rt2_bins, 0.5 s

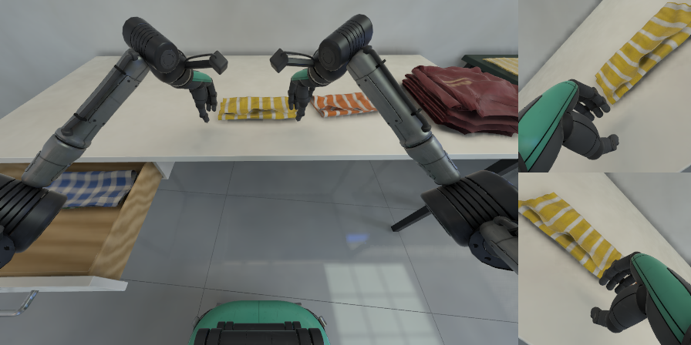R 653 -106 871, 5 0 -100, 99 15 5, 36, tips 14 21 124, 21 72 125, 4 72 125, -12 73 122, -27 74 109. L 652 143 867, 4 0 -100, -99 14 -4, 36, tips 15 -21 124, 21 -73 125, 4 -72 126, -12 -73 121, -27 -75 109. Base. Head 0 35. Camera 210 0 1152, 62 0 -79, 0 -100 0

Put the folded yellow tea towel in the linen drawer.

0 201 124 112 128 131 137 159 128 128 128 128 128 128 128 128 128 128 128 128 128 128 128 195 104 111 128 131 120 159 128 128 128 128 128 128 128 128 128 128 128 128 128 128 128 128 128 128 128 128
